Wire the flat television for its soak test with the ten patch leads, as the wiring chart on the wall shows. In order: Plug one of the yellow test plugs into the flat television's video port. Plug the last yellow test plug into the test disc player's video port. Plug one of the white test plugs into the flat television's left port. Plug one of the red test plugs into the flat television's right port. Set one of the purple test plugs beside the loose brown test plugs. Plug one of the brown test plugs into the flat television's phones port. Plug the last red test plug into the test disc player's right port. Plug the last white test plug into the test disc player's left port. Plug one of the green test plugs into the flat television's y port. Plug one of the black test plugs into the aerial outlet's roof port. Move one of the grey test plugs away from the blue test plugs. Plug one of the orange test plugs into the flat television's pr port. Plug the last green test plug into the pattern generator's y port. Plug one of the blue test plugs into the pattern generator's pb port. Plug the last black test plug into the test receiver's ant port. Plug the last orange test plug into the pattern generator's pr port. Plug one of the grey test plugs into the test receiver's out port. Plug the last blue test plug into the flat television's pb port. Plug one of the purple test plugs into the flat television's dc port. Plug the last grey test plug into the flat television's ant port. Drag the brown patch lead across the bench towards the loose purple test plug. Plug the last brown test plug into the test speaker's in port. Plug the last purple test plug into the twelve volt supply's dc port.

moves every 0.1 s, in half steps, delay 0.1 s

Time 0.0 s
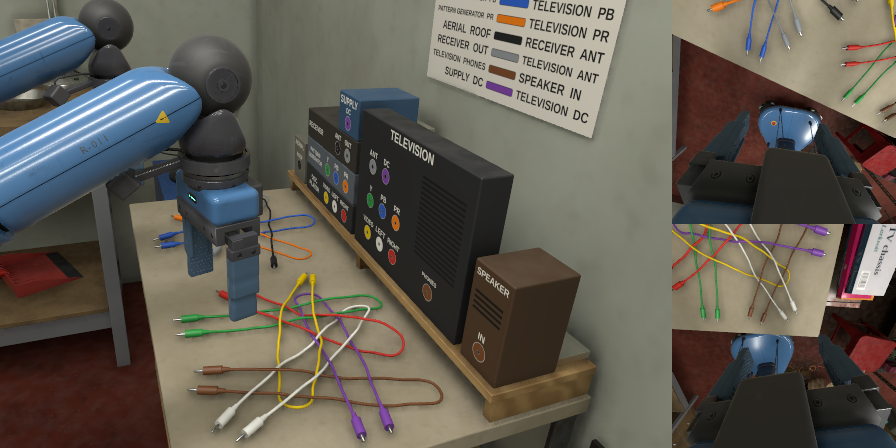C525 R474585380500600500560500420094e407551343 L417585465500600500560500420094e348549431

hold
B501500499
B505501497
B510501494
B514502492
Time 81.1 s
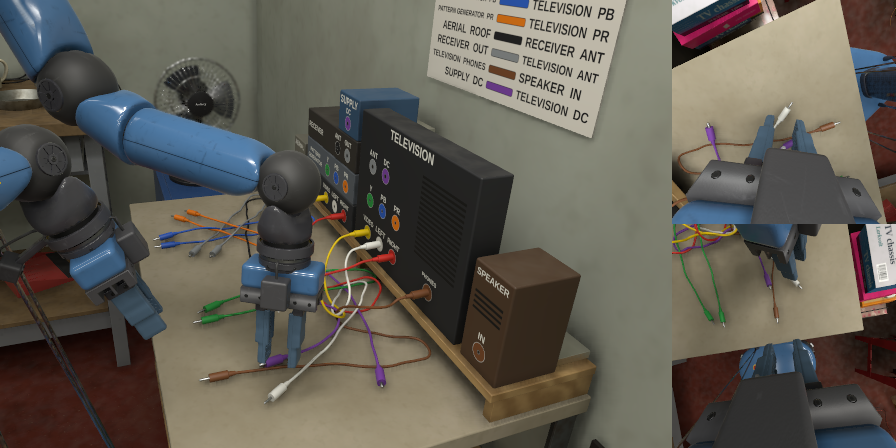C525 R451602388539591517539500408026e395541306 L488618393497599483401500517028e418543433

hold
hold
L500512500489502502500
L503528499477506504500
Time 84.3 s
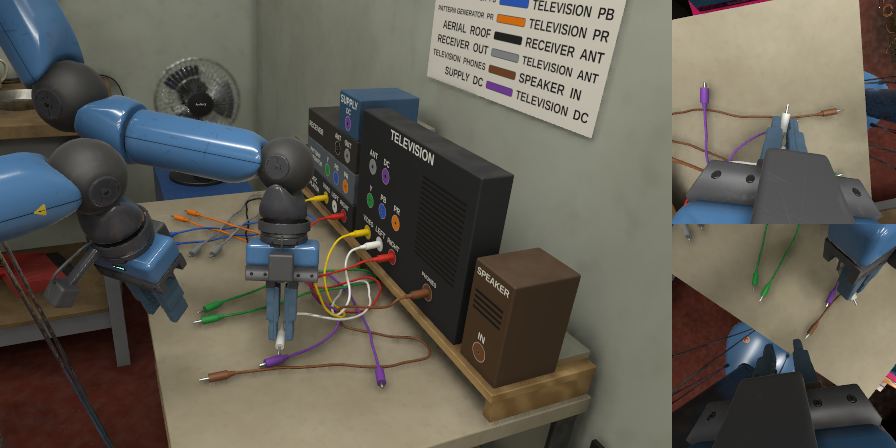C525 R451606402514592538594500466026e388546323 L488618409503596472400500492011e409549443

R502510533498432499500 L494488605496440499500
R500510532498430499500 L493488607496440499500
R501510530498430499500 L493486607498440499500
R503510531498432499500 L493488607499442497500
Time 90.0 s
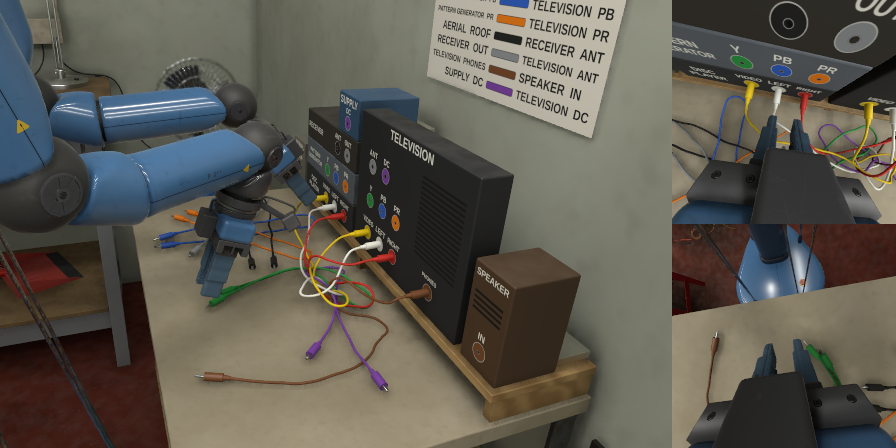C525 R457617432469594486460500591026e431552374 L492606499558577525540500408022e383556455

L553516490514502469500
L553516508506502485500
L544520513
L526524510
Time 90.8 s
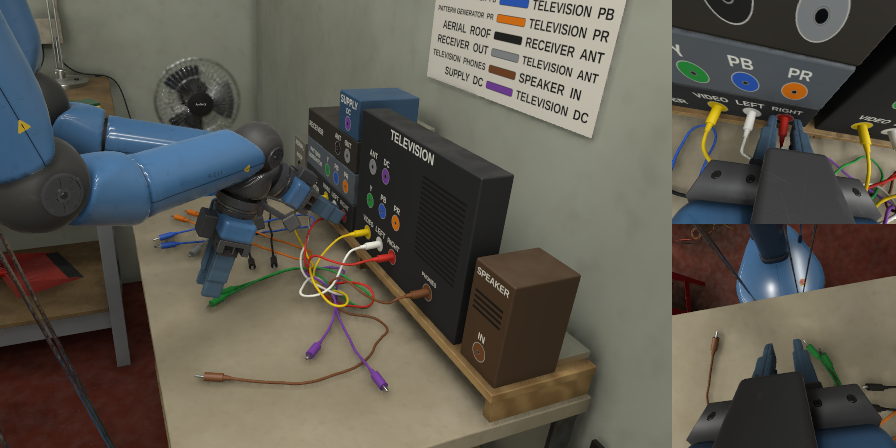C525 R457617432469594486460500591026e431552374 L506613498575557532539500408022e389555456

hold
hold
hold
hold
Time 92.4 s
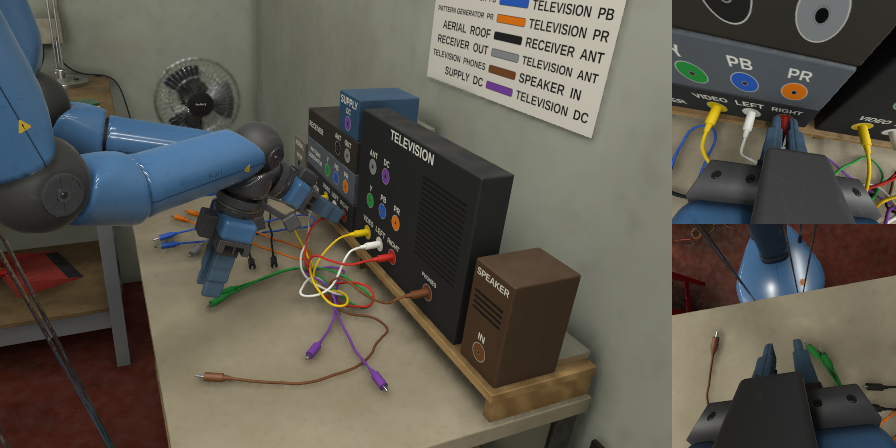C525 R457617432469594486460500591026e431552374 L506613498575558532539500408010e389555457

hold
hold
L504496501501500498512
hold
hold
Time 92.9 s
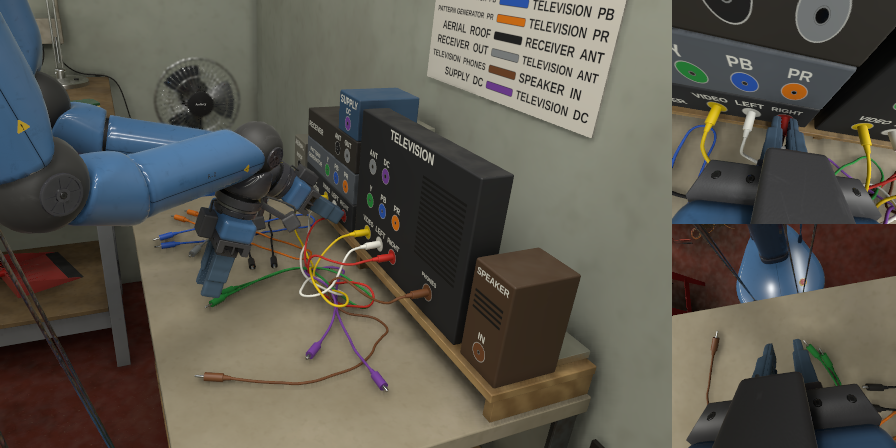C525 R457617432469594486460500591026e431552374 L506613498575558532539500408010e390555457

hold
hold
hold
hold
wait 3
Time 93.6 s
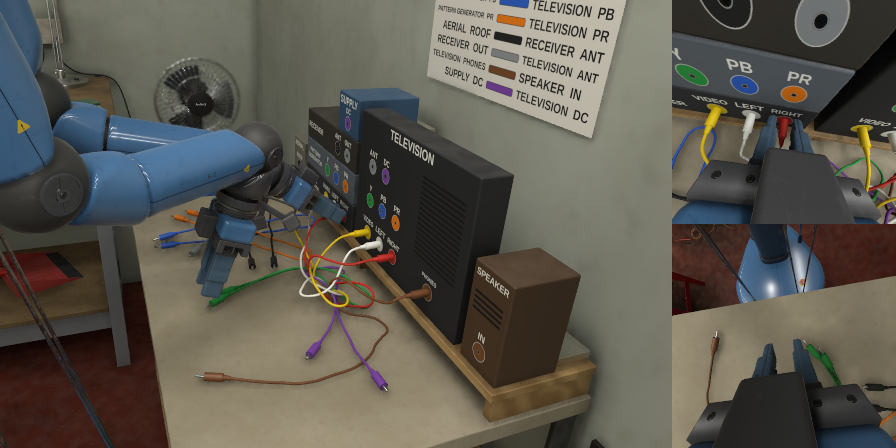C525 R457617432469594486460500591026e431552374 L507613499576557532539500408022e390555457

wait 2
L491490496
L478474491
L456464485499500502505
L434460483498500506500
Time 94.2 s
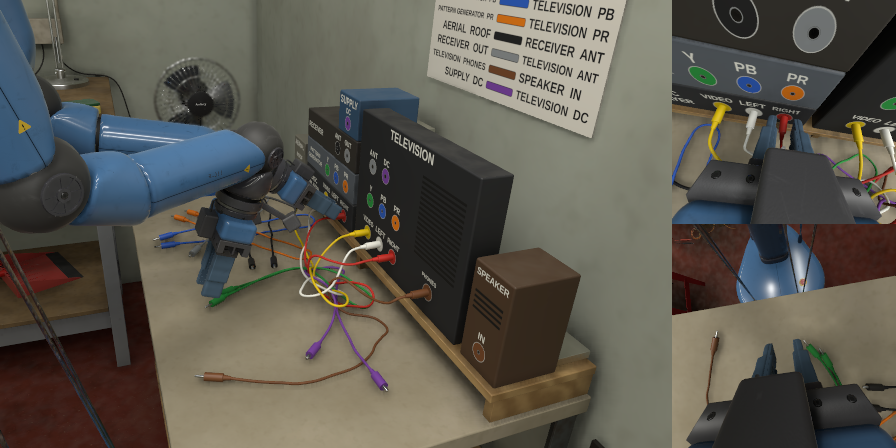C525 R457617432468594486460500591026e431552374 L503609497576557532539500408022e386555456

R497502507501492498491 L418470501495500513500
R493506519502476494500 L413486531491500524500
R490514532504460495500 L412498552488500532500
R489524545503448497500 L411502558485500533500
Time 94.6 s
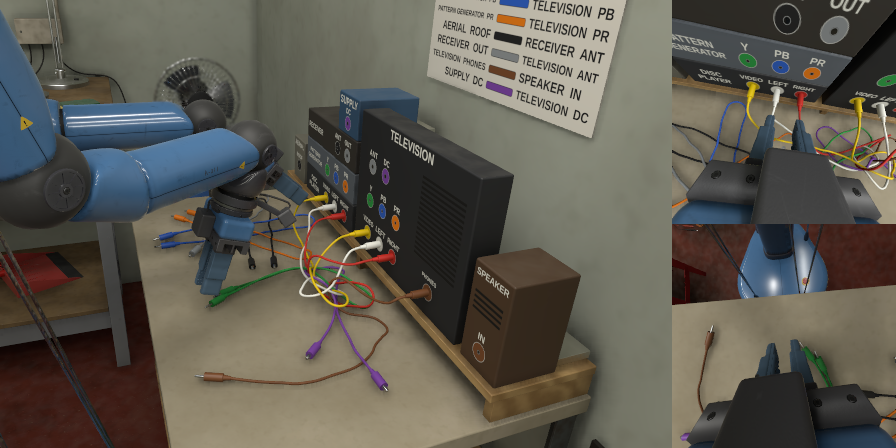C525 R456619435473595483448500586017e431552376 L485604500567569528539500408027e374556451

R490538541497456501500 L415502555485500533500
R496548522490478509500 L420502553487500534500
R502546507488496515500 L427500549488500530500
R508530507492500510500 L440498539491500524500
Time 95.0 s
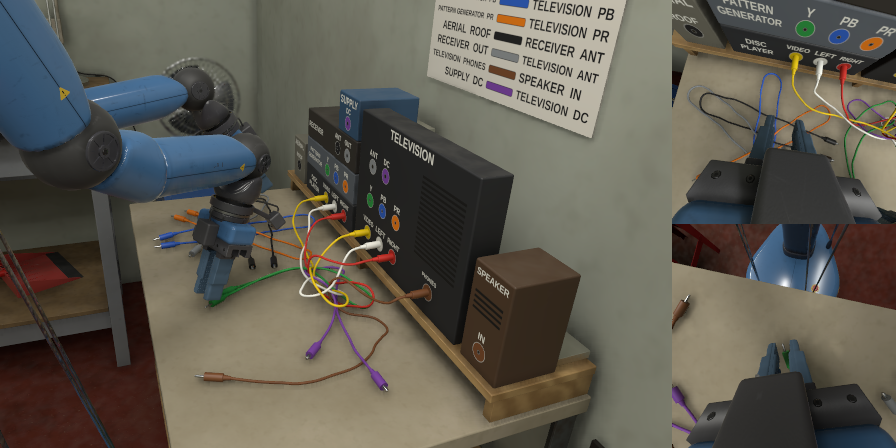C525 R454628442474593473428500570017e435547389 L467604512549585520538500408027e374556451

R511514515 L455500528493500519500
R514506520 L477500515
R514502518 L494500504499498504500
hold
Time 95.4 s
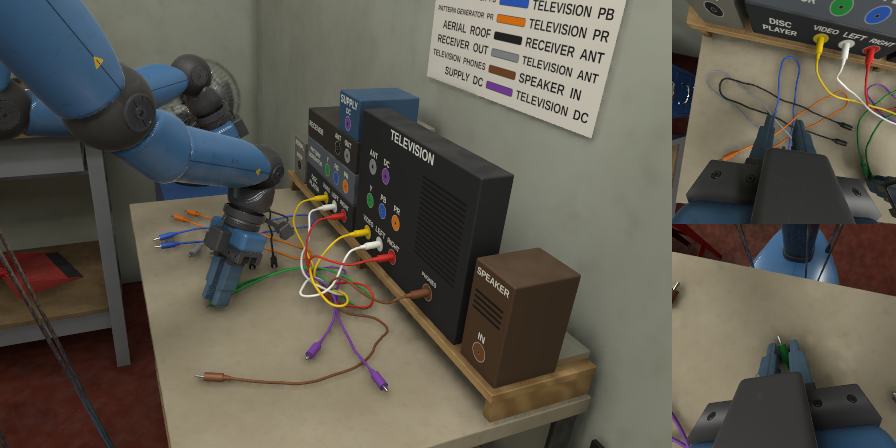C525 R457631445471591470428500570017e441539400 L459604517540590516538500408027e376556454

R501498503 L500500500
hold
R500500500
hold
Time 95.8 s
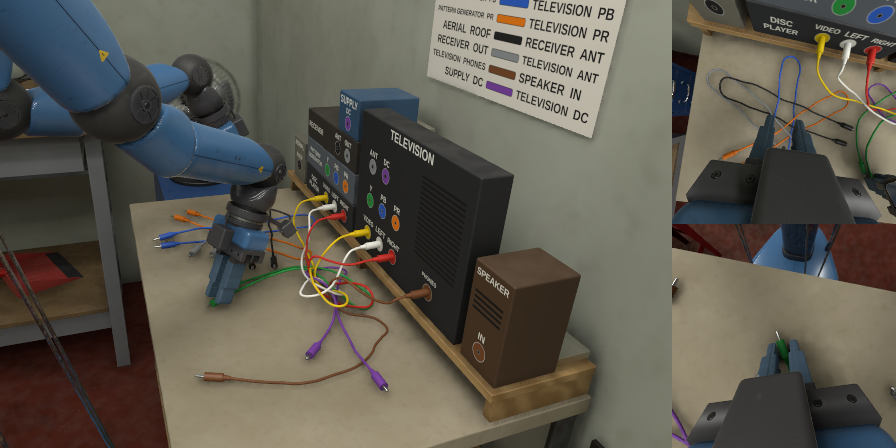C525 R457631446471591471429500570017e442538402 L459604517539591516539500408027e377556454

hold
R502500501500502500500
R502500501501504498500
R502498501
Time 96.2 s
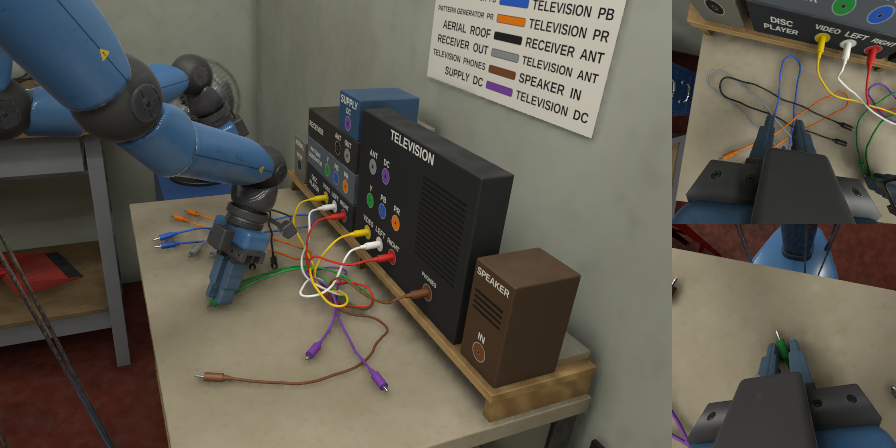C525 R458631446471591471429500571017e442537402 L459604517539591516539500408027e377556454

R500498500500500500482
hold
R500500500
hold
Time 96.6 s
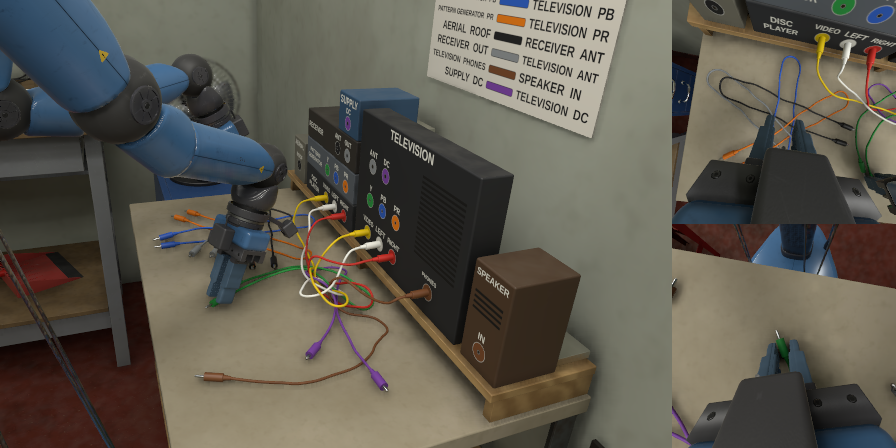C525 R458631446471591471430500571012e442538401 L459604517539591516539500408027e377556454

hold
hold
R500498500503500499500
R500486500507502494500
R500470500511504489500
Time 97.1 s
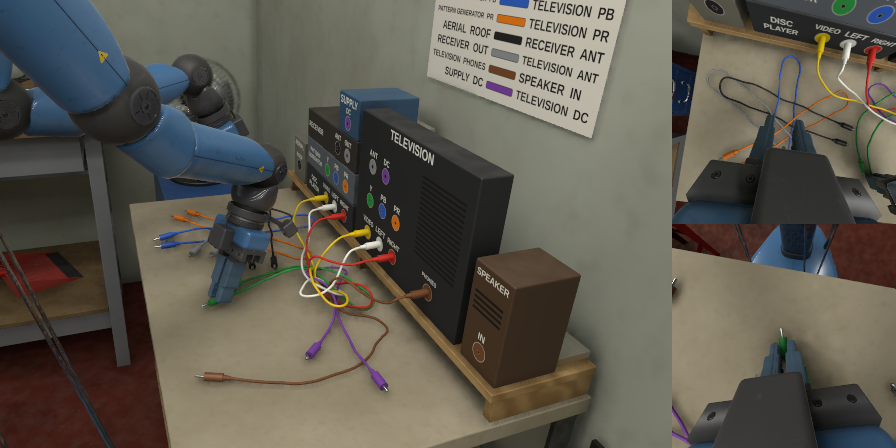C525 R458631446472592472430500571010e442538400 L459604517539591516539500408027e377556454

R499462497511504487500
R504456500511520487500
R513450505509544487500
R521454508505560493500
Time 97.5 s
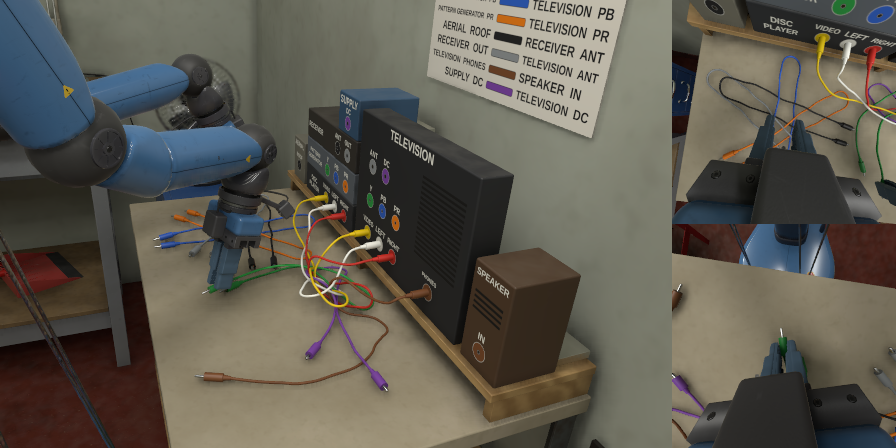C525 R458623446479596482435500576010e435547388 L459604517539591516539500408027e377556454

R524468509500568500500
R525476512499570504500
R527476513499572504500
R526476510499570504500
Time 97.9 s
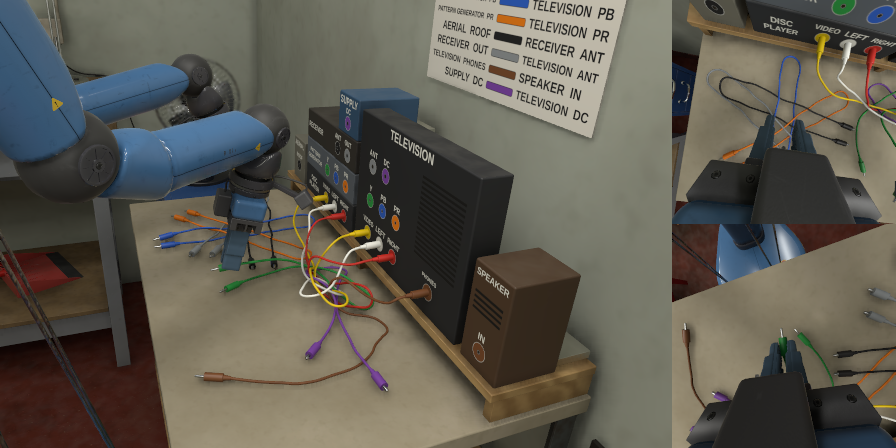C525 R463615449475597495479500598010e436548384 L459604517539591516539500408027e377556454

R526476510500570504500
R525476512501570503500
R527476513501570503500
R530476512503570503500
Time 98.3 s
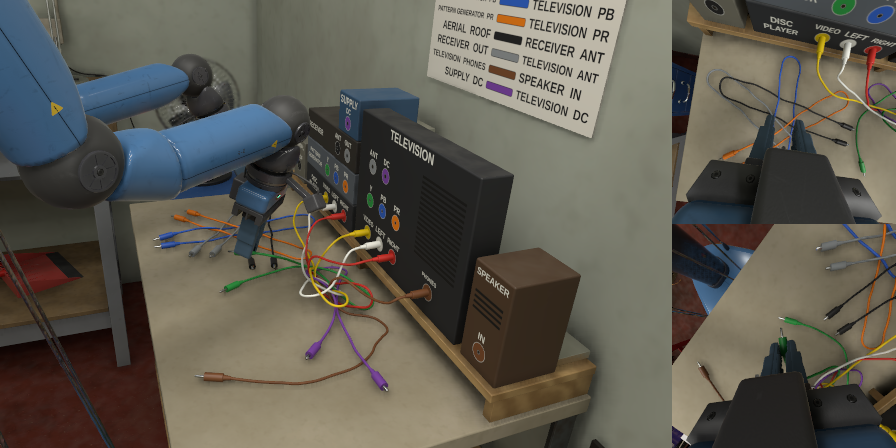C525 R469610451474596509533500594010e437549381 L459604517539591516539500408027e377556454

R530476512503570503500
R530476512503570503500
R530476512503570503500
R530476512504570501500
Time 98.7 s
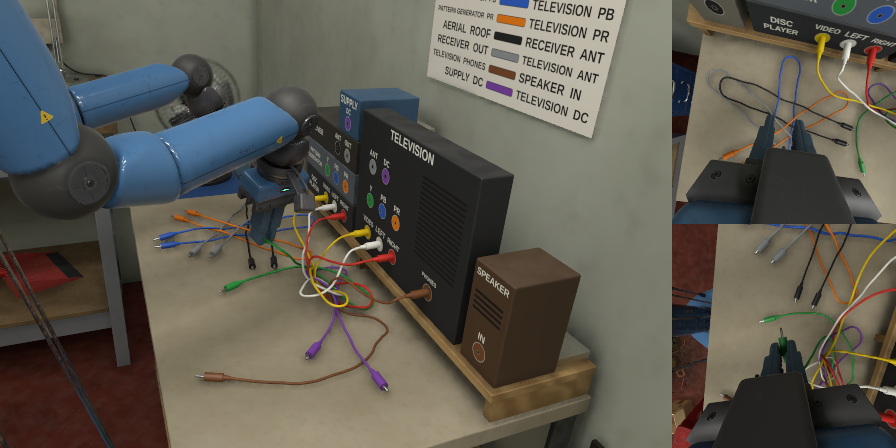C525 R476604454480595524577500564010e437550378 L459604517539591516539500408027e377556454

R532478510504572501500
R533478508504572501500
R533476508504570500500
R533476508503570499500
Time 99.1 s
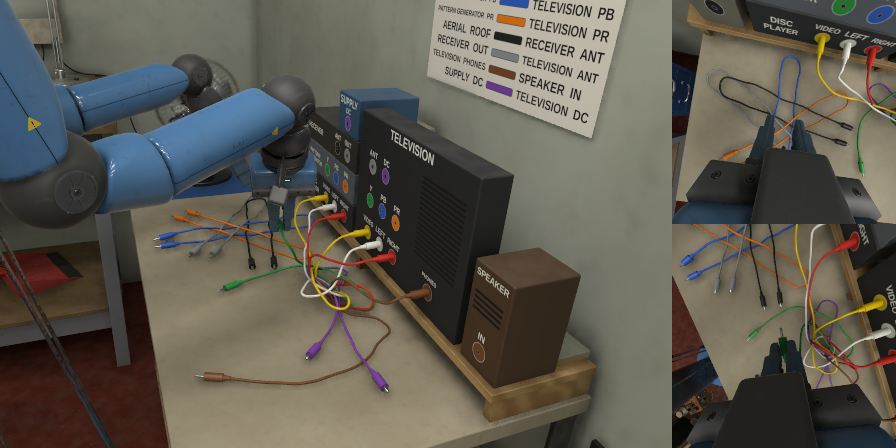C525 R483599456495594534599500514010e435551375 L459604517539591516539500408027e377556454

R534476507503570499500
R534476507504570500500
R532476506504570500500
R533476504503572497500
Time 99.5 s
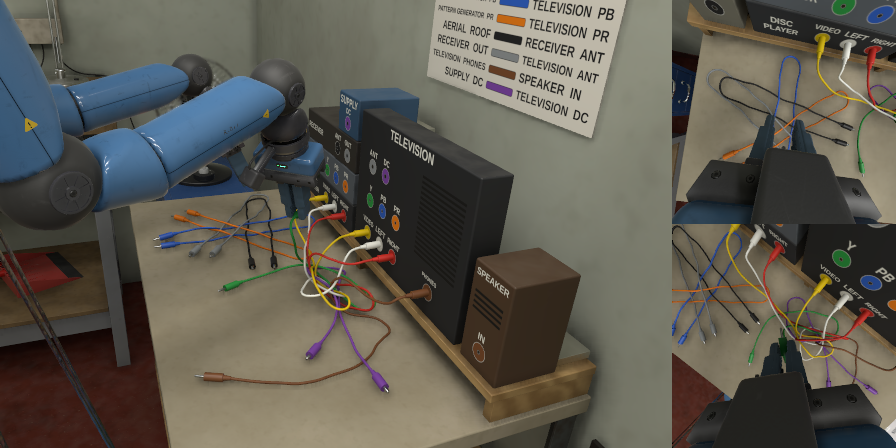C525 R490594458514593534592500462010e434552375 L459604517539591516539500408027e377556454

R533476504503572497500
R538478506503570497500
R548482508501566496500
R553492514501548498500
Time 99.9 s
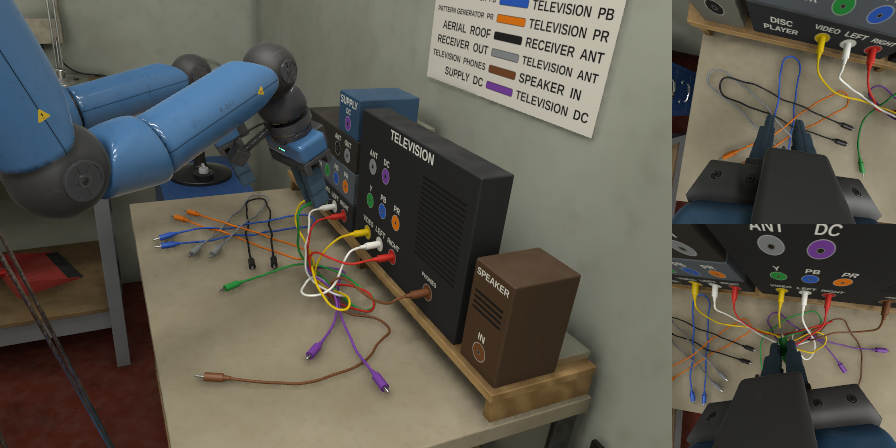C525 R498589459532592524559500419010e435550380 L459604517539591516539500408027e377556454

R551504518500524500500
R536506512500508500500
hold
R500498500
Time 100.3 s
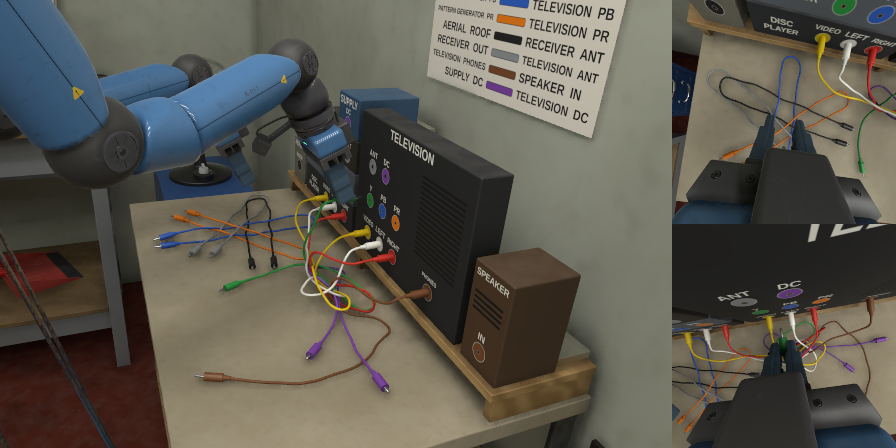C525 R509589462537592515539500408010e441545388 L459604517539591516539500408027e377556454

R498498499
hold
hold
hold
